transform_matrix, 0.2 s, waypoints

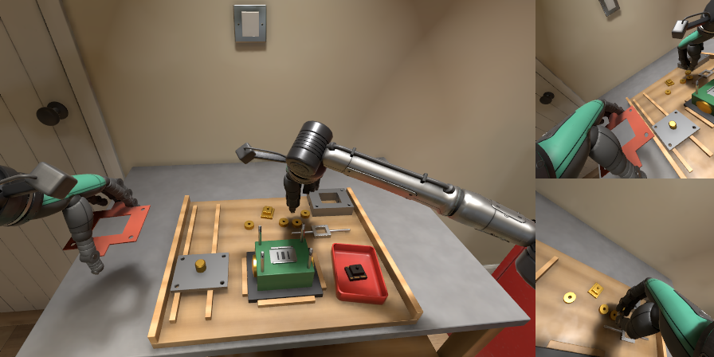R 597 -107 102, -1 0 -100, 98 -20 -1, 4, tips 16 36 124, 24 55 126, 6 55 125, -10 42 58, -22 41 53. L 466 201 178, 9 -20 -98, -99 11 -11, 96, tips 16 16 121, 21 -100 126, 5 -114 123, -12 -113 119, -28 -100 105. Base. Camera 151 -8 484, 82 -8 -57, -9 -100 1
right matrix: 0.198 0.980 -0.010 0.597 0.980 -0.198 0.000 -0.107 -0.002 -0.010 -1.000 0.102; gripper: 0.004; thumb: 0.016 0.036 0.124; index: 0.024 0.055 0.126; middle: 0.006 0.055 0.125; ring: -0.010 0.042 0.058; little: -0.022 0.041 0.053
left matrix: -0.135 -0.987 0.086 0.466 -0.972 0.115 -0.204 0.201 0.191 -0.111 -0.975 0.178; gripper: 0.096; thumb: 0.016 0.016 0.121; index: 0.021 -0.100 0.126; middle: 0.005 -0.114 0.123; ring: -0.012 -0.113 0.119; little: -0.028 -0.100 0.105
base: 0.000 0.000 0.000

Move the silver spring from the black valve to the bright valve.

right matrix: 0.209 0.978 -0.001 0.636 0.978 -0.209 -0.001 -0.075 -0.001 -0.001 -1.000 0.102; gripper: 0.000; thumb: 0.017 0.042 0.122; index: 0.023 0.050 0.124; middle: 0.006 0.052 0.123; ring: -0.011 0.042 0.058; little: -0.021 0.041 0.053
left matrix: -0.136 -0.987 0.085 0.466 -0.974 0.118 -0.193 0.201 0.181 -0.109 -0.977 0.178; gripper: 0.092; thumb: 0.013 0.007 0.123; index: 0.021 -0.096 0.127; middle: 0.006 -0.103 0.125; ring: -0.011 -0.103 0.122
